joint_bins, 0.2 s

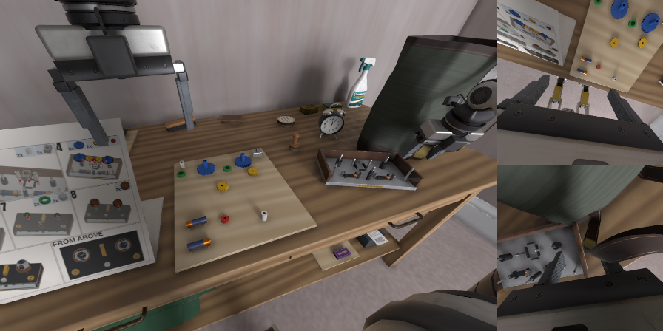R joints 84 103 -81 79 89 -73 5, 316 -689 871, 30 -17 -94, -49 -87 0, 62. L joints 125 12 -94 81 -56 98 -110, 403 5 1058, 0 0 -100, 0 -100 0, 110. Torso joints 291. Base. Head -24 38. Camera 119 -35 1177, 72 -32 -62, -41 -91 0

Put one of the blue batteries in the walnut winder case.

140 139 117 143 126 127 129 142 128 128 128 128 128 128 128 255 129 128 128 128 128 128
